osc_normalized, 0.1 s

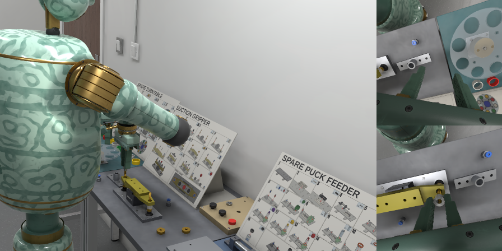R 344 65 115, 0 0 -100, 17 99 0, 20. L 387 250 147, 0 0 -100, 63 78 0, 52. Base. Camera -520 -1181 741, 65 70 -30, 75 -66 7

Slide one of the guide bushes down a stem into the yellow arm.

[0.000, -0.006, -0.009, 0.000, 0.000, 0.000, 0.78, 0.000, 0.000, 0.000, 0.000, 0.000, 0.000, 0.06, 0.000, 0.000, 0.000]
